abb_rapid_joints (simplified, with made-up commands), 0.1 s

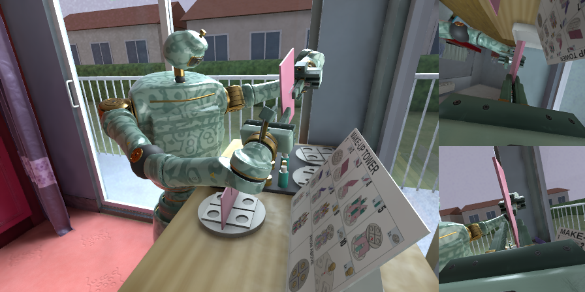R joints 88 -2 -48 42 -56 101 -109, 569 96 331, -48 81 34, 86 51 0, 23. L joints 130 73 -89 118 139 -46 -6, 520 179 361, 47 -81 -34, 87 50 0, 4. Torso joints 202. Base. Camera 989 -305 469, -82 44 -37, 49 87 -4
T_ROB_R: MoveAbsJ [88.4,-2.2,-47.7,41.9,-56.0,100.8,-109.3], v10, fine, tool0;
T_ROB_R: g_MoveTo 23.3;
T_ROB_L: MoveAbsJ [129.7,72.8,-89.1,117.7,138.6,-46.3,-5.8], v10, fine, tool0;
T_ROB_L: g_MoveTo 4.0;
Set_torso [202.2];
Set_base [0.0,0.0,0.0];

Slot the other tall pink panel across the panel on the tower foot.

T_ROB_R: MoveAbsJ [87.3,-2.8,-46.9,46.4,-55.2,95.0,-105.4], v200, fine, tool0;
T_ROB_L: MoveAbsJ [129.6,72.7,-89.1,117.7,138.5,-46.2,-5.8], v10, fine, tool0;
T_ROB_L: g_MoveTo 0.0;
Set_base [0.0,0.1,0.0];
